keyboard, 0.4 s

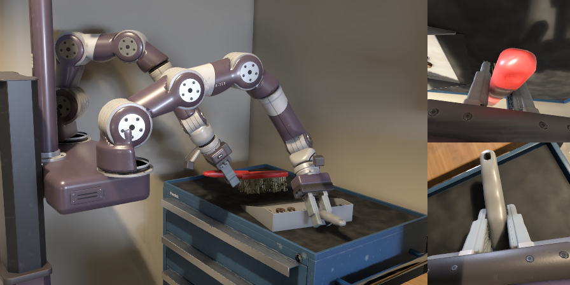R 288 445 1177, 22 78 -59, -93 -1 -36, 26. L 64 415 1428, 53 82 20, -36 0 93, 26. Camera 1435, 0 21 98, 100 -2 0

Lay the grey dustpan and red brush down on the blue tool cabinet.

R> x26 L> f13 w2 x26
